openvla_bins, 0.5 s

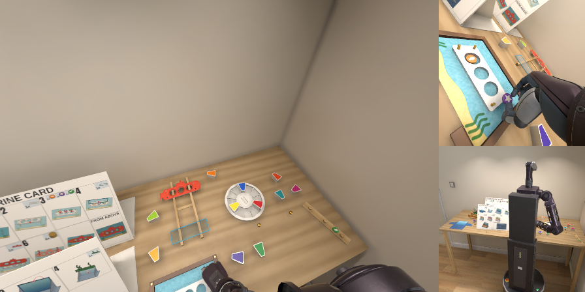R -24 447 530, 1 69 72, -66 -53 52, 8, tips 15 24 90, 15 52 92, 5 37 56, -8 35 50, -18 34 45. Base. Camera 723, 0 -70 -71

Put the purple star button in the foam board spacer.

81 155 125 128 110 110 0 128 128 128 129 127 127 128 128 129 128 128 129 128 128 128 128 128 128
